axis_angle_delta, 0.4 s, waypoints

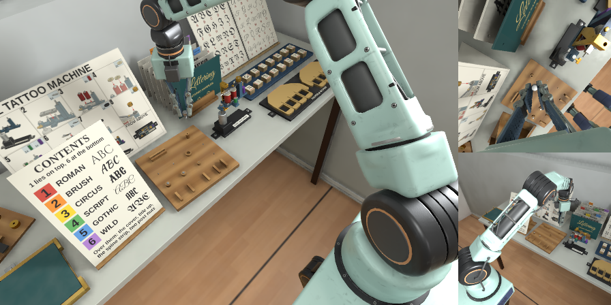R 630 -69 141, 0 0 -100, -70 -72 0, 13. Base. Camera 78 279 682, 48 -44 -76, -72 -69 -5

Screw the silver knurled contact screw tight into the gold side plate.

position: -2.4 -7.0 6.1; rotation: 0.00 0.02 1.00 16.8; gripper: 0.0
base: 0.0 0.0 0.0
